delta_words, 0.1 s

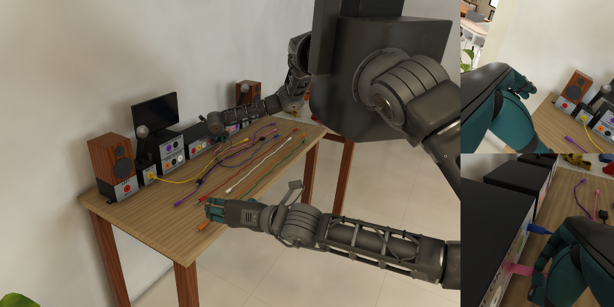R -84 692 1444, -33 92 21, 61 3 79, 0, tips 16 35 106, 19 52 108, 7 44 64, -10 43 57. L 0 480 649, -22 45 87, 97 15 17, 96, tips 15 12 123, 21 -106 124, 4 -106 125, -13 -107 122. Base. Camera 726, 0 46 89, 100 1 0

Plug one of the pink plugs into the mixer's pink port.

R left 1 down 1 tipleft 1t502509496i502490494m500501499r500500499 L left 4 up 1 away 3 tipaway 0 B500500500
